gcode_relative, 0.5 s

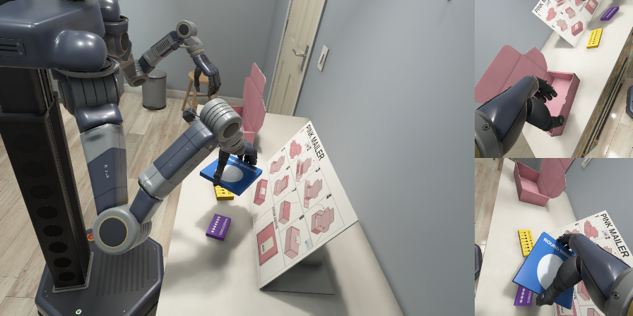R 412 -252 172, 0 0 -100, 71 71 0, 96, tips 15 -22 118, 21 113 120, 4 113 121, -12 112 119, -28 103 103. L 418 264 183, 0 0 -100, -71 71 0, 44, tips 15 -17 125, 21 -76 126, 4 -76 125, -13 -77 121, -27 -79 110. Base. Camera 203 -865 660, 28 78 -56, 96 -24 15

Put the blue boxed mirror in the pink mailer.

T1 G91 G1 X-0.5 Y1.7 Z0.4 A-0.1 B0.0 C0.0 S96.0
T2 G91 G1 X0.1 Y1.5 Z-0.4 A0.0 B0.0 C0.0 S44.1
M100 (base) 17.2 147.4 -2.2
